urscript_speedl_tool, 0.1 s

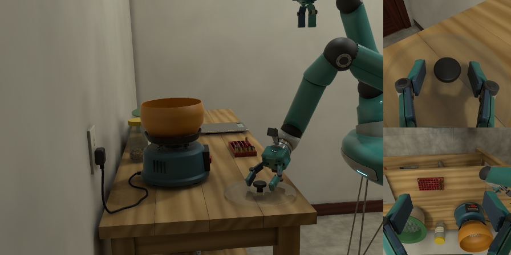R 392 12 1475, 0 100 0, 6 0 -100, 96. L 177 434 1122, -54 44 -72, -80 0 60, 61. Camera 1331, -1 23 97, 100 4 0

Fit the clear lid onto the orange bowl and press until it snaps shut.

speedl(in_tool([0.000, 0.000, 0.000, 0.00, 0.00, 0.00]), a=5) # right
rq_move(0) # right
speedl(in_tool([-0.003, 0.000, 0.004, 0.00, 0.00, 0.00]), a=5) # left
rq_move(91) # left
